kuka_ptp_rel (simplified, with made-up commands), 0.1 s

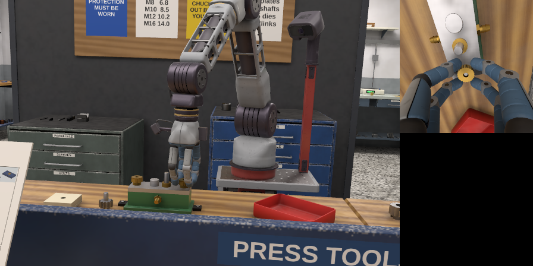R joints 23 23 109 0 48 168, 770 -196 77, 0 0 -100, -98 17 0, 13, tips 18 -14 146, 18 14 147, -18 14 146, -18 -14 146. Torso joints 356. Camera 1750 -81 363, -98 -8 -17, -9 100 3

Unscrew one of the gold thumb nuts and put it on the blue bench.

GRIP(7.6)
SET_thumb({thumb_x 0.0, thumb_y 2.8, thumb_z -0.6})
SET_index({index_x 0.0, index_y -3.7, index_z -0.1})
SET_middle({middle_x 0.0, middle_y -3.3, middle_z -0.1})
SET_ring({ring_x 0.0, ring_y 3.3, ring_z -0.1})
